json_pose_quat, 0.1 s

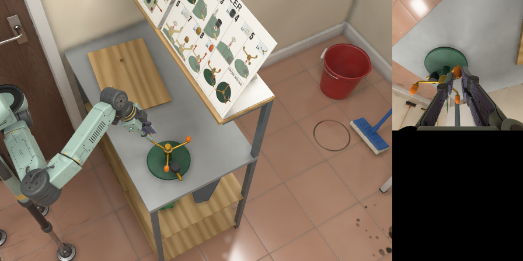R 596 -303 125, 33 -24 -91, 63 77 2, 17. Base. Camera 175 -1109 1601, 33 41 -85, 80 -60 2
{"arm": {"position": [0.596, -0.303, 0.125], "rotation": [0.200, 0.330, 0.921, -0.060], "gripper": 0.017}, "base": [0.000, 0.000, 0.000]}

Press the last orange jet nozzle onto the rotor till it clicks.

{"arm": {"position": [0.596, -0.303, 0.126], "rotation": [0.202, 0.330, 0.920, -0.062], "gripper": 0.000}}
